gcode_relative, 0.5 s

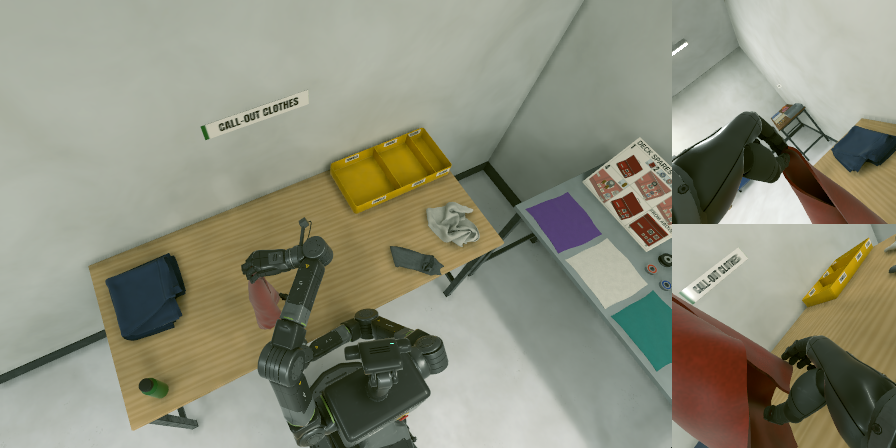R 457 155 182, 85 49 -18, 50 -87 0, 76, tips 15 1 124, 22 92 126, 4 92 125, -13 93 122, -27 90 109. L 467 186 566, 18 50 -85, -29 -80 -53, 0, tips 12 -45 121, 16 -59 126, 4 -60 126, -13 -51 122, -28 -53 109. Base. Camera -35 222 1736, 40 -25 -88, -46 -89 4

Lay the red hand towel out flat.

T1 G91 G1 X19.0 Y-3.0 Z-0.3 A0.0 B0.0 C0.0 S75.9
T2 G91 G1 X0.3 Y-0.1 Z-0.1
